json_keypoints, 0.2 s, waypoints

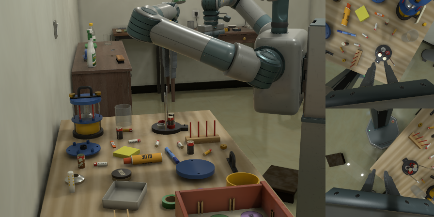R 379 -181 266, 0 0 -100, 46 89 0, 31. L 485 57 250, 0 1 -100, 89 -46 0, 31. Base. Camera -217 1816 688, 37 -88 -30, -92 -38 -3
{"right": {"points": [378.9, -181.0, 386.4, 367.4, -203.8, 266.4, 390.8, -158.1, 266.4]}, "left": {"points": [484.0, 56.5, 370.0, 507.0, 45.6, 250.1, 462.1, 68.8, 250.0]}, "base": [0.0, 0.0, 0.000]}

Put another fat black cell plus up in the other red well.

{"right": {"points": [379.2, -180.6, 386.4, 367.6, -203.4, 266.3, 391.1, -157.7, 266.4]}, "left": {"points": [484.3, 56.9, 369.8, 507.3, 46.0, 249.9, 462.3, 69.3, 249.8]}, "base": [-1.0, -4.1, 0.021]}
